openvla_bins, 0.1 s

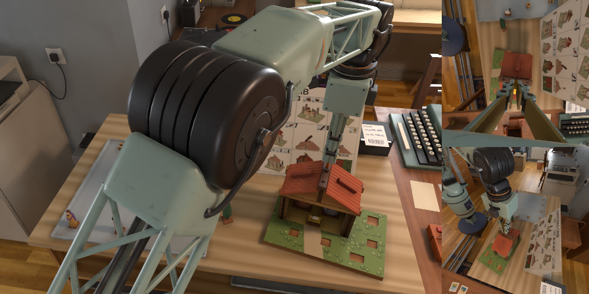R 277 16 901, 2 74 67, 36 -63 69, 6. Base. Camera 888, -2 -74 -67

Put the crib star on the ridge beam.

128 130 129 128 128 128 0 128 128 128
